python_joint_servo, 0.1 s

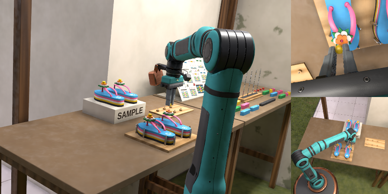R joints 24 -7 110 0 77 -43, 532 -210 135, 0 0 -100, -33 95 0, 14. Camera -636 732 526, 80 -55 -25, -54 -83 11
arm.servo_j([0.420, -0.129, 1.921, 0.001, 1.345, -0.752])
arm.gripper.move(0.014)

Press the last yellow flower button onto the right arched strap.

arm.servo_j([0.415, -0.142, 1.941, 0.004, 1.341, -0.747])
arm.gripper.move(0.000)
